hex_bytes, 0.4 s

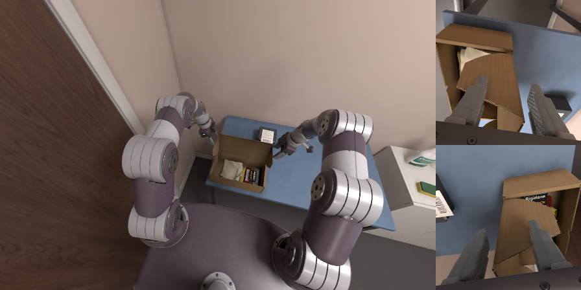R 304 727 456, -27 95 12, -25 5 -97, 54. L -25 724 539, 30 96 -1, 25 -7 97, 54. Base. Camera 1764, 0 82 57, 100 0 0

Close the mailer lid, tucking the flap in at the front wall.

7DB7F68097F98227696CF7DA8127FF7FE8078996CF800800800
